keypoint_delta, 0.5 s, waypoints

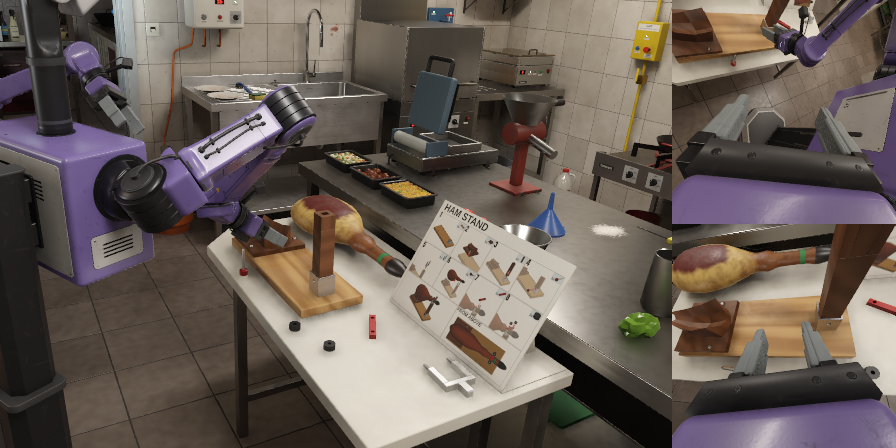R -128 606 1375, 63 59 50, 62 1 -78, 48. L -496 349 1446, 63 68 -37, -11 -39 -91, 94. Base. Camera 774, 2 38 93, 100 -4 0

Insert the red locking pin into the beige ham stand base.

R381631557488462529498462551 L500500500499500500499500499 B500500500
